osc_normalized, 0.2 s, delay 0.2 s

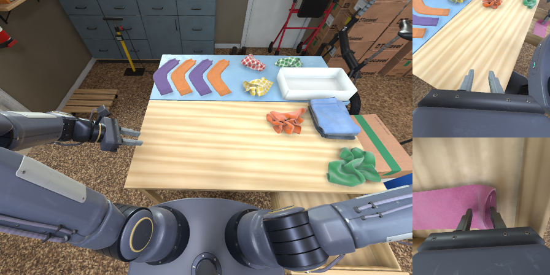R 105 -625 707, 0 13 -99, 0 -99 -13, 42. L 362 270 1009, 30 -64 -71, -90 -43 0, 34. Base. Camera 41 1 1528, 54 2 -84, 3 -100 0

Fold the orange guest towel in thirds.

[-0.002, -0.009, 0.000, -0.011, -0.001, 0.000, 0.16, 0.000, 0.000, 0.000, 0.000, 0.000, 0.000, 0.39, 0.000, 0.000, 0.000]
